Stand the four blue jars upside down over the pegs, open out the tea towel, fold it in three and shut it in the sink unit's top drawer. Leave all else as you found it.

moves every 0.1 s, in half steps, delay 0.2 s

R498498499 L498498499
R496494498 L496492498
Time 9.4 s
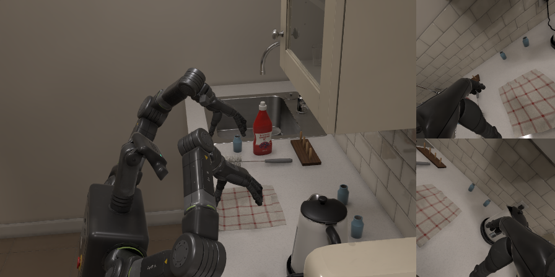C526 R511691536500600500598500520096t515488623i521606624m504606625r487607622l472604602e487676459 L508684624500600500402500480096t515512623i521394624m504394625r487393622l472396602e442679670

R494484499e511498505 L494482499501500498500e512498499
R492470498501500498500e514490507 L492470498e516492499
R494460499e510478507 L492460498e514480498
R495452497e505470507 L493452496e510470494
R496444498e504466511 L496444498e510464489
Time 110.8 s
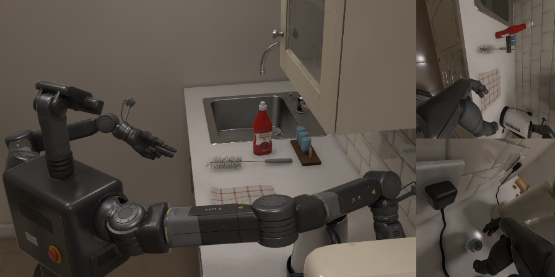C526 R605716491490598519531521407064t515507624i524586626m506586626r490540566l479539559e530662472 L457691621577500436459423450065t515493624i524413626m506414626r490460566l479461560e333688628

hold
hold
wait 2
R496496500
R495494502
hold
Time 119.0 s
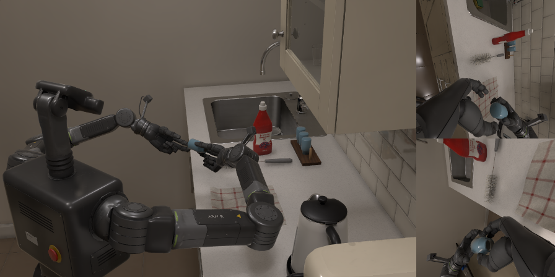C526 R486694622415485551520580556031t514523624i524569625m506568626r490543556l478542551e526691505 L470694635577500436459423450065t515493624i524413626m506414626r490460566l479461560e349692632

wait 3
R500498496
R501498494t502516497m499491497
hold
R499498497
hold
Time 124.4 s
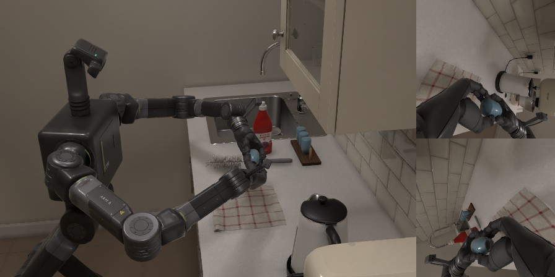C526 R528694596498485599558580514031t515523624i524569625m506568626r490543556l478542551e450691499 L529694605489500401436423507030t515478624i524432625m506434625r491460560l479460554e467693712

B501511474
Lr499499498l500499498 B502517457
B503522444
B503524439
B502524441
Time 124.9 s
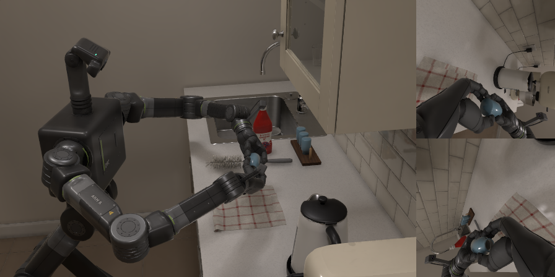C526 R527694588507485599559580508031t515523624i524569625m506568626r490543556l478542551e443691500 L529694596479500402437423513030t515478624i524432625m506434625r490458557l479459552e476693710

B502520449
B502515462
B501508480
hold
hold
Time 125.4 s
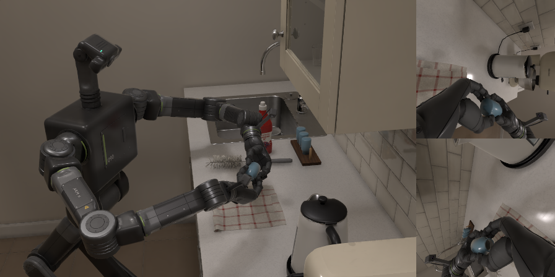C526 R525694574525485596560580497031t515523624i524569625m506568626r490543556l478542551e424691503 L528694582461500408441423525030t515478624i524432625m506434625r490458556l478459551e497693702

hold
hold
hold
hold
hold
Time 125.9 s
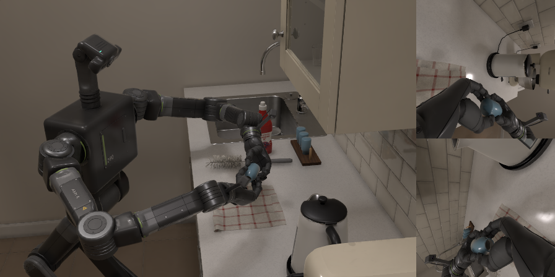C526 R524694574526485595560580497031t515523624i524569625m506568626r490543556l478542551e423691503 L528694582461500408441423525030t515478624i524432625m506434625r490458556l478459551e498693702

hold
Rt501511498i499493499m500494498
Rt500503500i500498500m500498500
Rt500499500i500501500m500501500
Rt500499500i500501500m500501500
Rt500498500i500502500m500502500
Rt500498500i500502500m500502500
Rt500494500i500507499m500508499r500499502l500499501
Rt500489500i500511499m500513499r500498504l500499503
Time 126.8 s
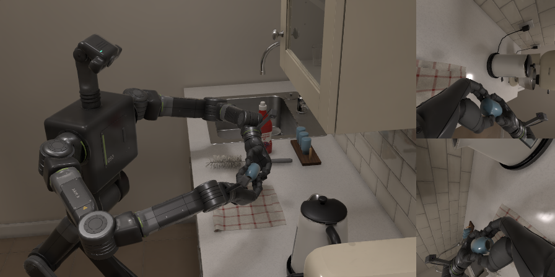C526 R525694574526485595560580497035t515521624i524572626m506570626r490543556l478542551e423691503 L528694582461500408441423525030t515478624i524432625m506434625r490458556l478459551e498693702

Rt500488500i500512499m500514499r500497505l500499503
Rt501492500i500508500m501509500r500499506l501499506
Rl500500504
Rr500500504l500500503
Rl500500502
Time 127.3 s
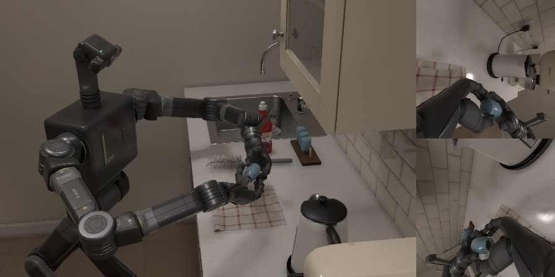C526 R525694574526485595560580497062t515508624i524585625m506586625r490540561l478540555e423691503 L528694582461500408441423525030t515478624i524432625m506434625r490458556l478459551e498693702

Rr500500502
hold
Rr500500501
R497498496l501499501
R492502480 Lt500482496m500507498r500499500
R487504460 L501498507
R483506449 L512498533504500497500
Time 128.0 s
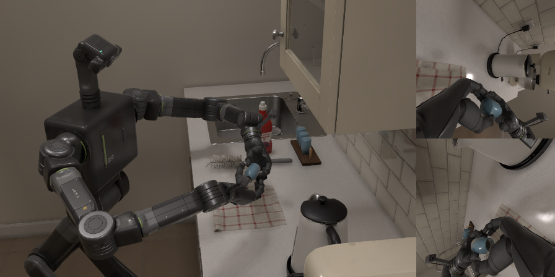C526 R524694574526485595560580497064t515507624i524586625m507587625r490540566l478540559e423691503 L528694582461500408441423525030t515478624i524432625m506434625r490458556l478459551e498693702

R483504449 L528498559511500496500
R486504461 L538496571522498493500
R489502472 L544496572530498489500
R495502484 L546498568536498487500
R496500494 L543500560536498487500
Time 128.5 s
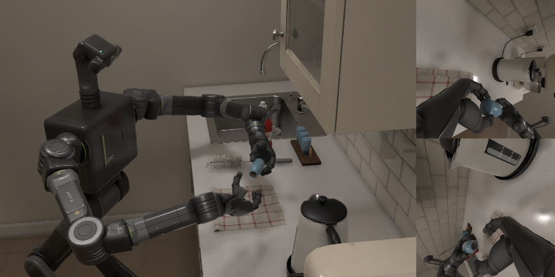C526 R521696562526485595560580497064t515507624i524586625m507587625r490540566l479539560e417693500 L533694592462509408439423518030t513478624i524432625m506433626r490457556l478459551e497690707

L542498559536498487500
L540498558536498487500t503483496i499508498m500509497
L541498561538496488500e506460496
L542500559538496488500
L542498559536498487500
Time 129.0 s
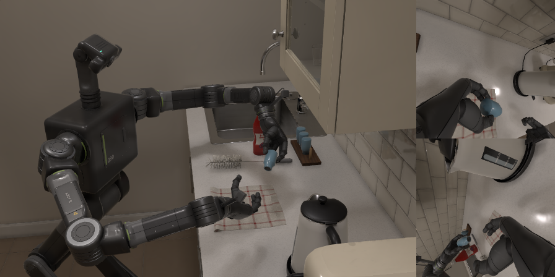C526 R521696559526485595560580497064t515507624i524586625m507587625r490540566l479539560e416694500 L546696610467543416429430492030t513478624i524432625m506433626r490457556l478459551e498681709

L540500558536498487500
L541500557536498487500
L541500557536498487500
L541500557536498487500
L540502558537498485500
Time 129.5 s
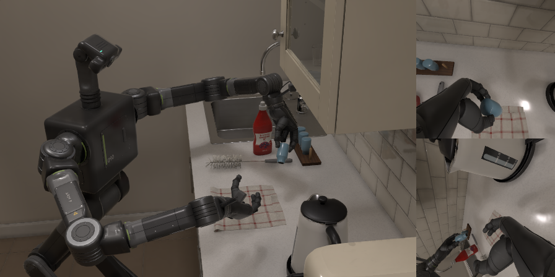C526 R521696560526485595560580497064t515507624i524586625m507587625r490540566l479539560e416694500 L558698627475572435423445468030t514478624i524432625m506434626r490457556l478459551e499673707

L541500557537498485500
L541502557536496487500e506478483
L541502557536496487500e506476483
L541502557538498488500
L541504557536498487500
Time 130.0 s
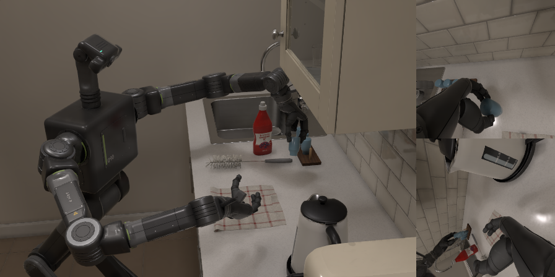C526 R521696560526485595560580497064t515507624i524586625m507587625r490540566l479539560e416694500 L570700644486592463418468452030t514478624i524432625m506434626r490457556l478459551e501667703

L542504559534498486500
L548510569530498489500
L550512570522498491500
L541514561514498494500
L527510540
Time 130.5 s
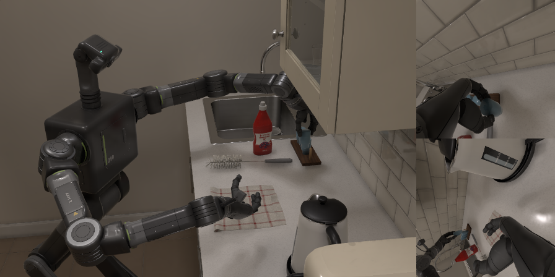C526 R521696560526485595560580497064t515507624i524586625m507587625r490540566l479539560e416694500 L583702662497600493417494444030t514478624i524432625m506434626r490457556l478459551e502665700

L511506522
L503500508
L499496502501500498500
hold
L497496496
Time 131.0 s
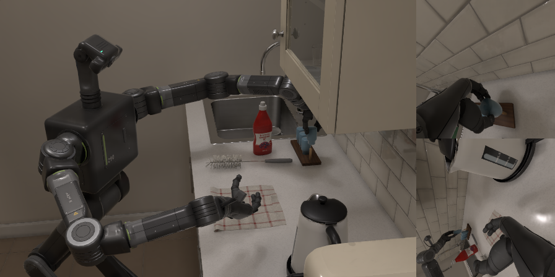C526 R521696560526485595560580497064t515507624i524586625m507587625r490540566l479539560e416694500 L590705673500600500418500443030t514478624i524432625m506434626r490457556l478459551e502667699

hold
hold
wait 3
L496494500
hold
hold
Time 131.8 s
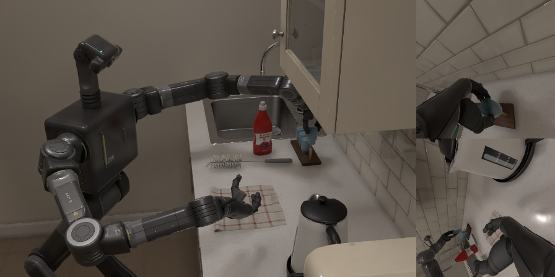C526 R521696560526485595560580497064t515507624i524586625m507587625r490540566l479539560e416694500 L591705672500600500418500443030t514478624i524432625m506434626r490457556l478459551e502667699

hold
L495514502
L492532503
L494534504e499510506
L496528503
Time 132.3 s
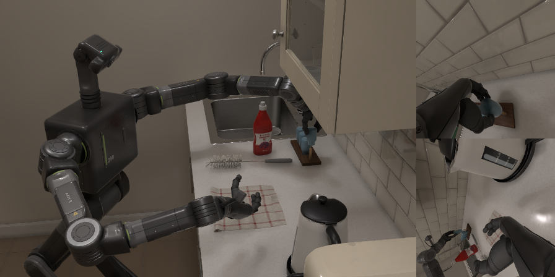C526 R521696560526485595560580497064t515507624i524586625m507587625r490540566l479539560e416694500 L590707672500600500418500443030t514478624i524432625m506434626r490457556l478459551e502667700

L497526501
L496532500t503483496
L496538498
L498540499
L498534499
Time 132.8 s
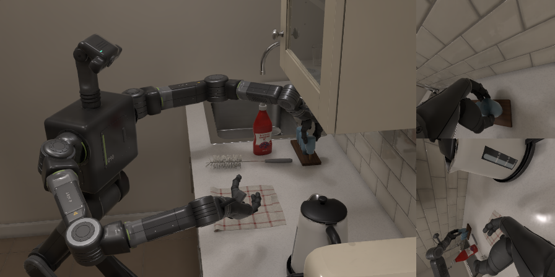C526 R521696560526485595560580497064t515507624i524586625m507587625r490540566l479539560e416694500 L590716673500600500418500443030t515478624i524432625m506434626r490457556l478459551e501670701

L497522501
hold
L496500500
hold
L498500499
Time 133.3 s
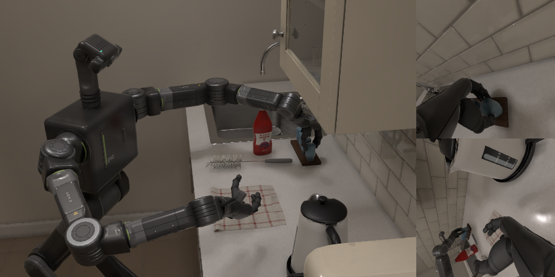C526 R521696560526485595560580497064t515507624i524586625m507587625r490540566l479539560e416694500 L590723673500600500418500443030t516478624i524432625m506434626r490457556l478459551e501674702

hold
R498498499498500499500t500503500i499497500m500497500 Lt500487498i499506499m500507498
R494498495491496495500t500506500i499494500m500495500 Lt500496499i500502499m500502499
R490500493481490493500m500495500 Lt500501500i500499500m500499500
R488502489474486489500t500505500i500495500m500495500 Lt500501500i500499500m500499500
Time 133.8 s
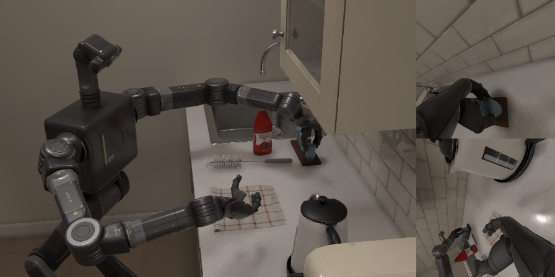C526 R521696559525486596560580496061t515508624i524585625m507585625r490540566l479539560e416693500 L590723673500600500418500443030t515478624i524432625m506434626r490457556l478459551e501674701

R486502488471484487500t500504500i500496500m500495500 L496494498t500502500i500498500m500498500
R486502488471484487500i500498500m500498500 L493466496t500502500i500498500m500498500
R486502488471484487500t500509499i500496500m500496499r500500498l500501498 L486436488t500505500i500494500m500493500r500501501l500501501
R484500487469484486500t499500500i500499500m500499500r499500500l500501500 L467426468500498500500t500510500i500489500m500486500r500503503l501502503e496466503
R483502489469484486500t500506500i500496500m500496500r500500499l500500499 L448436449500496500500t500514500i500485500m500483499r500502506l500502505e497468501
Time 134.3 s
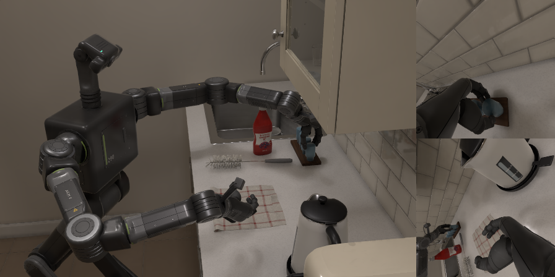C526 R517698557512508599569571486048t515515624i523578625m506578625r490540566l479539560e416690499 L589719672500600500418500443036t515481624i524429625m507431626r490457556l478459551e501673702

R483502489469484486500t500497500i500501500m500501500r500500501l500499501 L433460432500494500500t500517500i500483500m500482499e499484497
R485502490471484487500t500498500m500501500 L426484424500494500500t500518500i500483500m500483500r500500503l500500502e503492490
R485502490471484487500l500500501 L423498423502494501500t500515499i500485500m500484500r500500502l501500502
R487500491470484485500 L423496423502494501500t500508500m500490500r500500502
R484504492469484486500 L422500420r500500502
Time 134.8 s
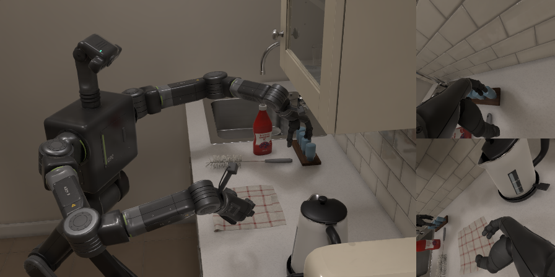C526 R513700554500535594580556479045t515517624i523577625m506577625r490540566l479539559e416685498 L574708656501600500420501440084t515504625i524404626m507405626r490460562l478461556e501667702

R484502492471484487500 L423498423500496500500r500500502l500500502
R484502492471484487500 L423498423500494500500r500500502e512484454
R484502492469484486500e498478495 L424498421500494500500r500500502l500500502e508462448
R483502494469484486500e496482495 L423496423500494500500e508452441
R483502494471484487500e496482495 L423496423499494502500e506444436
